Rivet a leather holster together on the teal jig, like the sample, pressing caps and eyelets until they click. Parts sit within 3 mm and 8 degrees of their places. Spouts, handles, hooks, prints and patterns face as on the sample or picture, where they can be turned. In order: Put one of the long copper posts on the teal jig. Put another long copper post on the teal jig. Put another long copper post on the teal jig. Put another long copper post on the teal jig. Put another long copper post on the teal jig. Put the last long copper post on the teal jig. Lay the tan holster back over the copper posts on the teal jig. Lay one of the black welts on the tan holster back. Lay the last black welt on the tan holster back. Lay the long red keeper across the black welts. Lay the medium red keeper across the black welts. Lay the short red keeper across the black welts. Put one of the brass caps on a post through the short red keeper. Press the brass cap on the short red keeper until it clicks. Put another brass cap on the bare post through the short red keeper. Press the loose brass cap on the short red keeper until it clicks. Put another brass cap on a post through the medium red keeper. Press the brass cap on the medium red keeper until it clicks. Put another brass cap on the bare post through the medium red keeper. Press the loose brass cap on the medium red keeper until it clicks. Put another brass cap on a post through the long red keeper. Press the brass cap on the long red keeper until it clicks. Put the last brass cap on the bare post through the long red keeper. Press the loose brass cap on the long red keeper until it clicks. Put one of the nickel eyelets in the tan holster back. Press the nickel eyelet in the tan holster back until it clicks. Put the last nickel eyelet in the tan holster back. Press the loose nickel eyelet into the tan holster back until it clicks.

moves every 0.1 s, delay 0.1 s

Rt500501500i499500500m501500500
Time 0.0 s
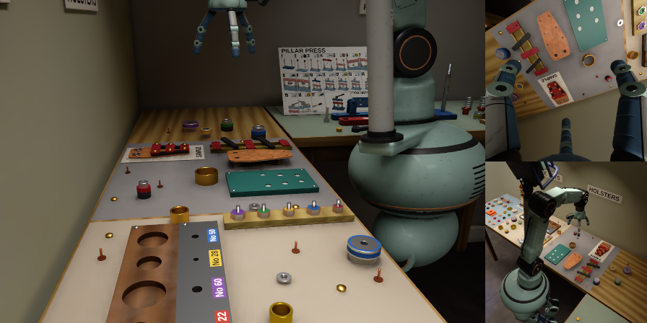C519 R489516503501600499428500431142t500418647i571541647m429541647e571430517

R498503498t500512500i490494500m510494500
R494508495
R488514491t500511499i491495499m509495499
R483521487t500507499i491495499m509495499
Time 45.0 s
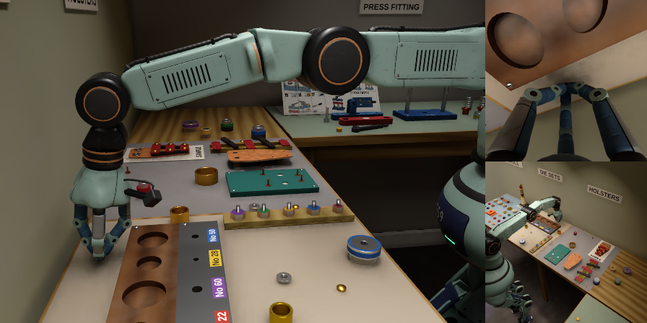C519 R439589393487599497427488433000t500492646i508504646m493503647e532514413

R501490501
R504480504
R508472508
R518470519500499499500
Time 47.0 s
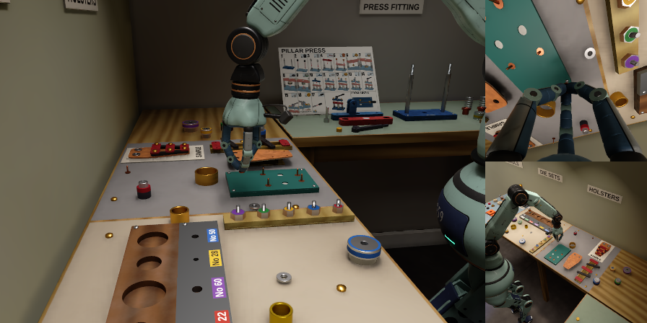C519 R501574461496600499427496432000t500493646i508504647m493504647e564449446

R536503539501500498500
R534509537501500498500
R530516533500500498500
R520521522
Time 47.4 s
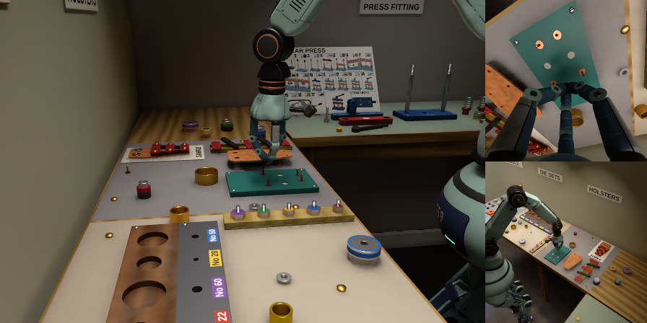C519 R516577478498600499427498432000t500493646i508504647m493504647e568448454

R509522510501500499500
R503515503
R500507500
hold
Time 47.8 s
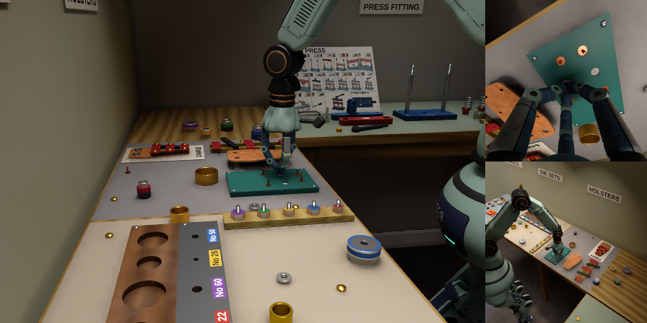C519 R520584482499600500427499432000t500493646i508504647m493504647e565451457

R500501500
Rt500503499m506497497
hold
hold
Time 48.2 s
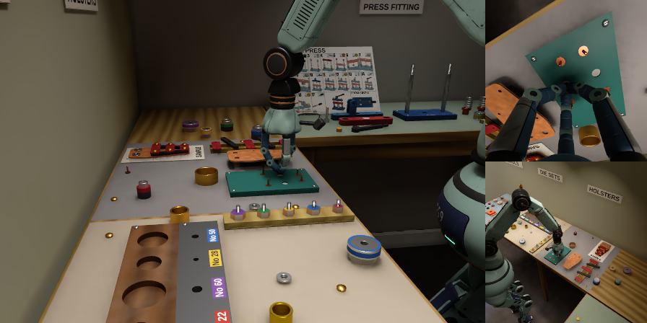C519 R520585482499600500427500432000t500492646i508504646m493504647e565451457

hold
R500501499499501500500
R500502499
R500503500
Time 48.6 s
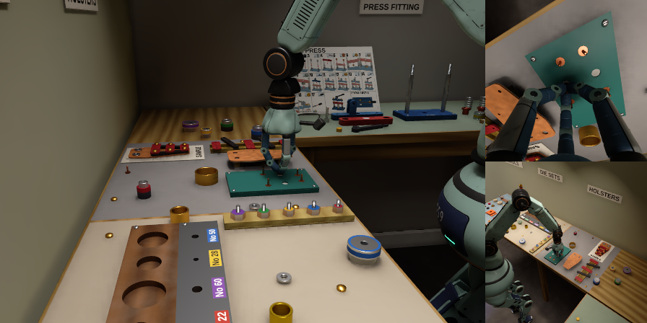C519 R520585482500600499426499433000t500492646i508504646m493504647e564452457

hold
R500502500t500502499i496498497m505498497
Rt500501500i498499499m502499499
Rt500499500i501501500m499501500
